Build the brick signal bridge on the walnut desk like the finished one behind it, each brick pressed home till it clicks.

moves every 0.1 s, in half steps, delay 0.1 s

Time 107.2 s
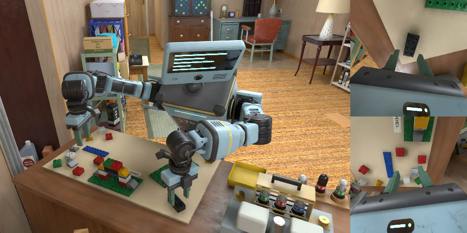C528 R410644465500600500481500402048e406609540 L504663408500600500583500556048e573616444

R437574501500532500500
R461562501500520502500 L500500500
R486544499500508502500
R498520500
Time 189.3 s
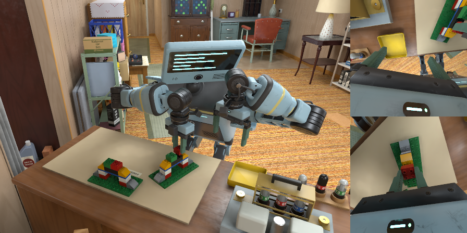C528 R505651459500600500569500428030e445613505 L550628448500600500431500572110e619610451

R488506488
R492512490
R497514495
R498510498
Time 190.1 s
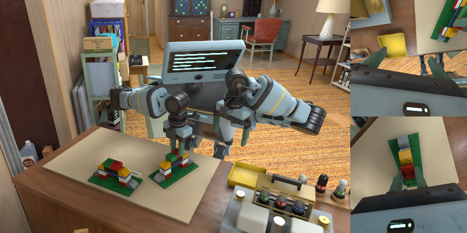C528 R503654458500600500569500428030e444614504 L550628448500600500431500572110e619610451

R504506501
R504516501
R504524501
R502522500500500498500
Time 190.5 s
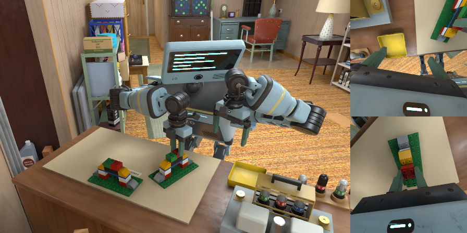C528 R503654458500600500569500428030e443614504 L550628448500600500431500572110e619610451

hold
hold
R502510500e500500502
R500502500500500500517e497494504
R500500500
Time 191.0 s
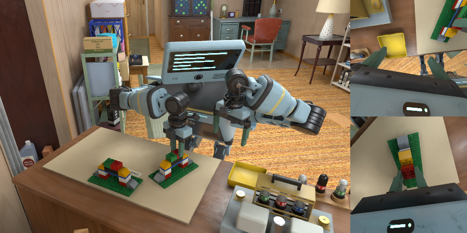C528 R503654458500600499569499428030e443614505 L550628448500600500431500572110e619610451

hold
hold
R500494500
R500476502
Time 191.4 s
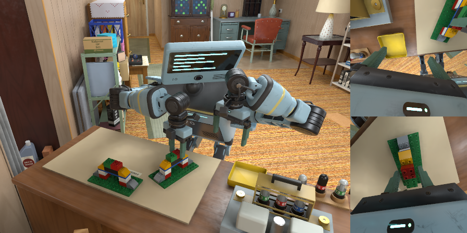C528 R503654458500600499569500428047e443614505 L550628448500600500431500572110e618610451

R495454507
R474432530
R454420555500500500540
R441426569500500500540
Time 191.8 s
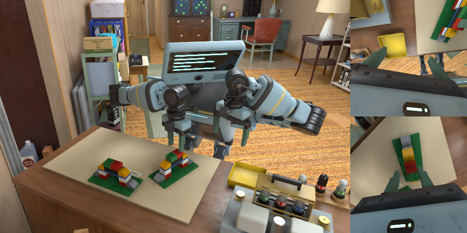C528 R501645461500600499569499428047e442609507 L550629448500600500431500572110e618610451

R440442571502500502540
R454468555502500502540e454482538
R471490535502500500530
R487500518
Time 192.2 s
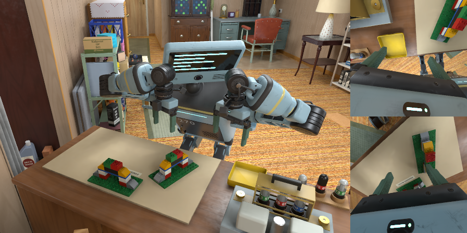C528 R489632474500600499569499428094e430604516 L550628448500600500431500572110e619610451

hold
hold
hold
hold
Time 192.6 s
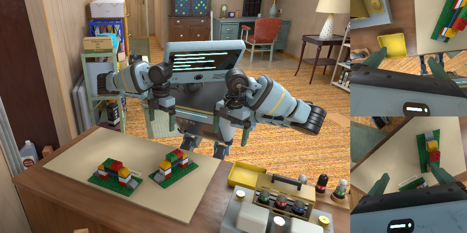C528 R487632477500600500569500428110e428604518 L550629448500600500431500572110e619610451

hold
hold
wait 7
R498500500
hold
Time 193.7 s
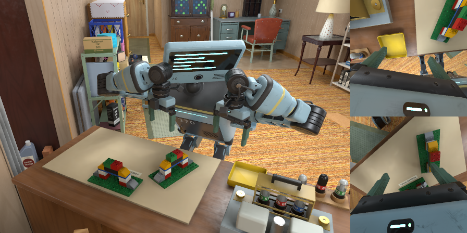C528 R487632477500600500569500428110e428604518 L550628448500600500431500572110e619610451

done
